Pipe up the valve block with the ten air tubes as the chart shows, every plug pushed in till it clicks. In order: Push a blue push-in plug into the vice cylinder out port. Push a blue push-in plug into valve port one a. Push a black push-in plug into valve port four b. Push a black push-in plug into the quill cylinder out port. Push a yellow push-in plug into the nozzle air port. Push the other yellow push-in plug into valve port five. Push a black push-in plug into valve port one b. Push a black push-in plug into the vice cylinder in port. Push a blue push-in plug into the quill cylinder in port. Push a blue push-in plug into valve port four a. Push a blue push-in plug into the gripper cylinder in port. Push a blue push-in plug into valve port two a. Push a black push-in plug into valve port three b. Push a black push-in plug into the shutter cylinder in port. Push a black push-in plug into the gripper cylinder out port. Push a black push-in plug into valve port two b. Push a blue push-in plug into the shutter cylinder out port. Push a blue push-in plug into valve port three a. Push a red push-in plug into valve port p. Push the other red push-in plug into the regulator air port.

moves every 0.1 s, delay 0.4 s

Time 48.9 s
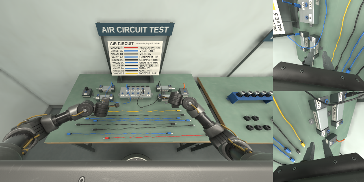C552 R578673356540579546487455589027e606627274 L436672349476574563475558422028e382614284 E500552

R505514488487491480500 L467519495480499523500
R502508493491495487500 L480511497486499515500
R501504497 L491505498492499507500
R500501498
R500500499500500500500
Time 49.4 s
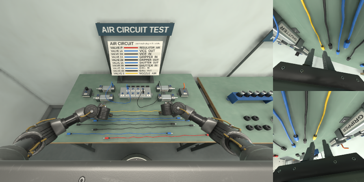C552 R583685347563567538455491589027e605624281 L413684344438566543454513412028e390622280 E500552

hold
hold
hold
hold
L500500501
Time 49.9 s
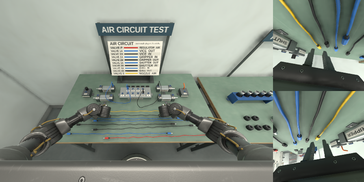C551 R584686346568564537452500588027e601625283 L410686344432564536454500411028e394624280 E500552

hold
hold
hold
R510505505500502500500 L492505505
R519510509500504500500 L485510509
R518514509 L486511509
